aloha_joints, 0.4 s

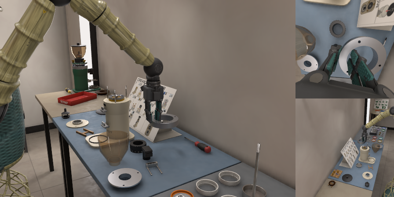R joints 151 15 -2 104 -17 -47 101, 721 -355 182, 0 0 -100, 99 -15 0, 29. Torso joints 508. Base. Camera 151 -1365 594, 46 85 -27, 88 -48 -1
[2.634, 0.263, -0.036, 1.813, -0.293, -0.823, 1.762, 0.26, 0.508, 0.000, 0.000, 0.000]

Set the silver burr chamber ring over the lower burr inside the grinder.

[2.764, 0.207, 0.018, 1.856, -0.259, -0.915, 1.778, 0.00, 0.508, 0.000, 0.000, 0.000]
